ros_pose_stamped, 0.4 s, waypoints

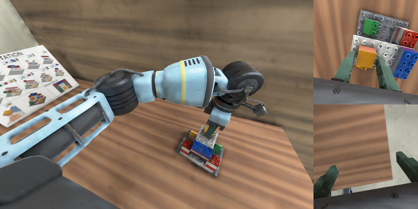R 362 -350 200, 1 0 -100, 0 -100 0, 110. L 523 -70 111, 0 1 -100, -97 24 0, 40. Base. Head 21 42. Camera 223 30 455, 69 27 -67, 36 -93 0
right_pose: {position: {x: 0.3621, y: -0.3500, z: 0.2003}, orientation: {x: 1.000, y: 0.000, z: 0.003, w: 0.002}}
right_gripper: {position: 0.1100}
left_pose: {position: {x: 0.5228, y: -0.0699, z: 0.1106}, orientation: {x: -0.616, y: 0.787, z: 0.002, w: 0.003}}
left_gripper: {position: 0.0404}
base: {forward: 0.0000, left: 0.0000, turn_left: 0.000}
head: {pan: 0.368, tilt: 0.733}

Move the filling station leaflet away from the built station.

right_pose: {position: {x: 0.3620, y: -0.3498, z: 0.2013}, orientation: {x: 1.000, y: 0.000, z: 0.000, w: 0.000}}
left_pose: {position: {x: 0.5226, y: -0.0698, z: 0.1176}, orientation: {x: -0.616, y: 0.787, z: 0.004, w: -0.002}}
base: {forward: -0.0005, left: -0.0002, turn_left: 0.000}
